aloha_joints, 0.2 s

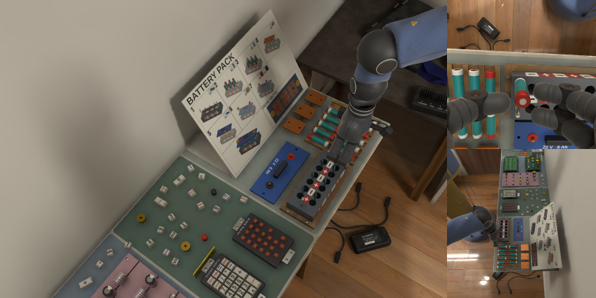R joints 99 36 -115 111 -67 2 44, 691 -153 104, -3 6 -100, -49 87 6, 23, tips 0 -24 159, 15 22 160, -15 22 160. Torso joints 766. Base. Camera 227 318 1092, 53 -15 -83, -40 -91 -9
[1.735, 0.631, -2.000, 1.939, -1.172, 0.044, 0.768, 0.15, 0.000, -0.024, 0.159, 0.015, 0.022, 0.160, -0.015, 0.022, 0.160, 0.766, 0.000, 0.000, 0.000]

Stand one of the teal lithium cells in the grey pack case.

[1.728, 0.627, -2.012, 1.933, -1.158, 0.035, 0.765, 0.15, 0.000, -0.024, 0.159, 0.015, 0.022, 0.160, -0.015, 0.022, 0.160, 0.770, 0.000, 0.000, -0.001]
